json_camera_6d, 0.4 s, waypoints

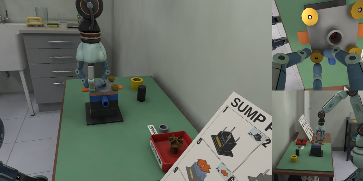R -145 -16 659, -6 89 45, 92 22 -32, 30, tips 0 -23 147, 20 11 146, -20 11 147. Base. Camera 435, 6 -89 -45
{"arm": {"position": [-0.145, -0.016, 0.659], "rotation": [0.384, -0.397, 0.834, 0.922, 0.220, -0.319], "gripper": 0.030, "thumb": [0.000, -0.023, 0.147], "index": [0.020, 0.011, 0.146], "middle": [-0.020, 0.011, 0.147]}, "base": [0.000, 0.000, 0.000]}

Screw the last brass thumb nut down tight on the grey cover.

{"arm": {"position": [-0.145, -0.017, 0.659], "rotation": [-0.538, -0.409, 0.737, 0.841, -0.195, 0.505], "gripper": 0.030, "thumb": [0.000, -0.023, 0.147], "index": [0.020, 0.012, 0.146], "middle": [-0.020, 0.011, 0.147]}, "base": [0.000, 0.000, 0.000]}
